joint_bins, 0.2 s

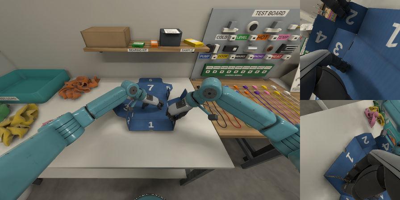R joints 66 42 -56 111 77 -75 -34, 480 -126 869, 17 -11 -98, 3 99 -10, 0, tips 15 42 123, 20 54 125, 3 55 124. L joints 70 14 -62 72 69 -58 -51, 602 -11 815, 32 -1 -95, 0 100 -1, 96, tips 15 9 123, 21 -102 125, 4 -104 125. Torso joints 229. Base. Head 0 44. Camera 180 1 1287, 72 0 -69, 0 -100 0

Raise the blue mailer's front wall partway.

132 124 130 115 133 127 119 0 128 128 128 128 128 128 128 128 128 128 128 128 128 128 128 128 217 128 128 128 128 127 128 128 128 128 128 128 128 128 128 128
